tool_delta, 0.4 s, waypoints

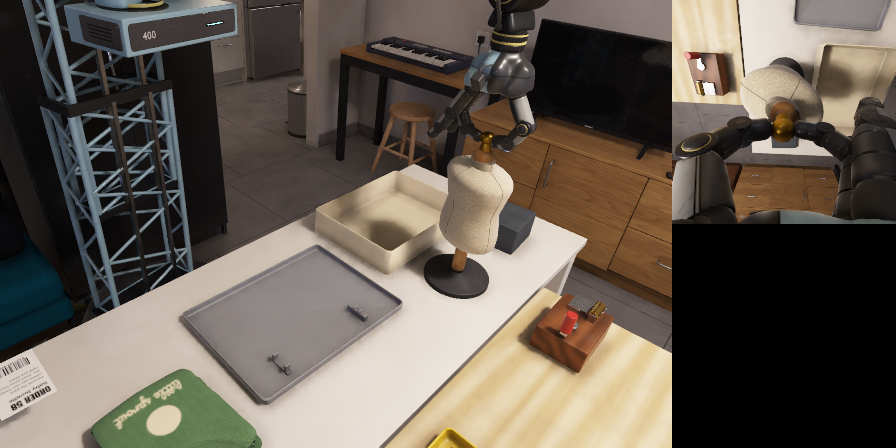R 308 375 866, 1 100 0, -71 1 70, 22, tips 0 -25 157, 30 102 174, 0 20 160, -30 98 175. Camera 717, 2 55 83, 100 -4 0

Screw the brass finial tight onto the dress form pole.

R495501501500500503485t500507498i500507495m500489496r500500500
